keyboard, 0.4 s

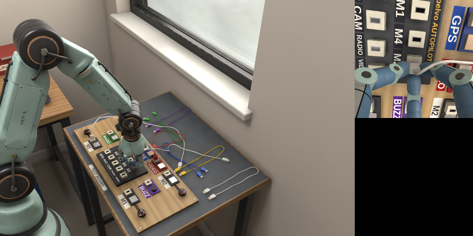R -155 875 869, -4 99 15, 99 1 17, 9, tips 0 -14 146, 11 9 146, -8 4 143. Base. Camera 934, 0 61 79, 100 0 0

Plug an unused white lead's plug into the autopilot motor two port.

> a2 f6 i4 q3 l6 x8 thumb 0 4 -2 index -5 -2 -3 middle 4 -3 -2
